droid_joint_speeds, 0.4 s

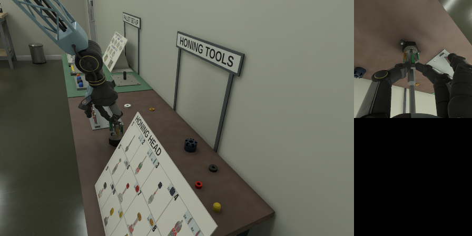R joints 30 17 5 126 23 23 -132, 597 -205 136, 32 4 -95, 6 100 6, 6, tips 0 -16 176, 30 94 176, 0 14 178, -30 94 177. Torso joints 437. Camera 15 -759 580, 80 36 -48, 45 -89 9

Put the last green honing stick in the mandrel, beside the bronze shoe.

[-0.07, 0.05, -0.07, -0.04, -0.09, 0.03, 0.11, 1.00, 0.000, 0.000, 0.000, 0.000, 0.000, 0.000, 0.000, 0.000, 0.000, 0.000, 0.000, 0.000, 0.000]
